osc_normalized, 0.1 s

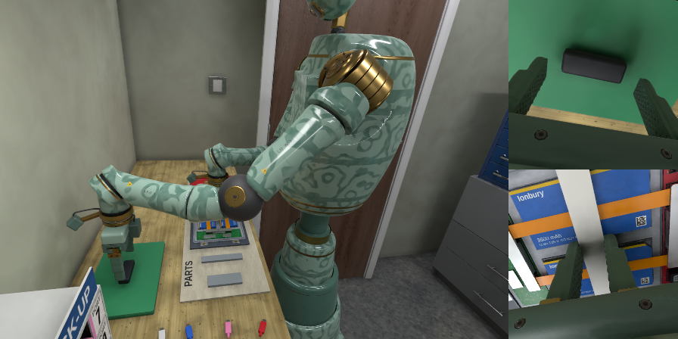R 336 11 35, 0 0 -100, 24 -97 0, 23. L 524 279 57, 0 0 -100, 23 -97 0, 88. Base. Camera 215 784 549, 1 -92 -40, -100 -3 6

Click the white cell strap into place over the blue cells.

[0.000, 0.000, 0.000, 0.000, 0.000, 0.000, 0.75, 0.000, -0.002, -0.005, 0.000, 0.000, 0.000, -0.60, 0.000, 0.000, 0.000]
